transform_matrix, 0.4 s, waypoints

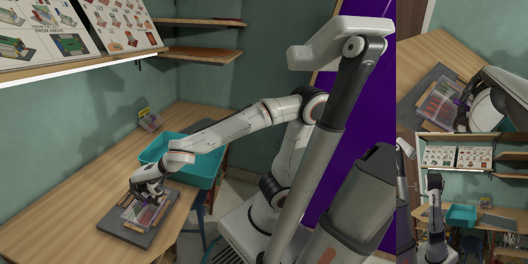R 324 435 55, -1 2 -100, 84 55 0, 0, tips 24 50 152, 27 79 155, 9 63 89, -14 61 79, -31 59 72. Base. Camera -177 585 652, 69 -52 -49, -58 -81 4
matrix: -0.549 0.835 -0.014 0.324 0.835 0.550 0.020 0.435 0.025 0.000 -1.000 0.055; gripper: 0.000; thumb: 0.024 0.050 0.152; index: 0.027 0.079 0.155; middle: 0.009 0.063 0.089; ring: -0.014 0.061 0.079; little: -0.031 0.059 0.072
base: 0.000 0.000 0.000

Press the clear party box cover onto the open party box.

matrix: -0.548 0.836 -0.020 0.323 0.836 0.549 0.009 0.434 0.018 -0.012 -1.000 0.048; thumb: 0.026 0.065 0.147; index: 0.029 0.066 0.149; middle: 0.009 0.064 0.089
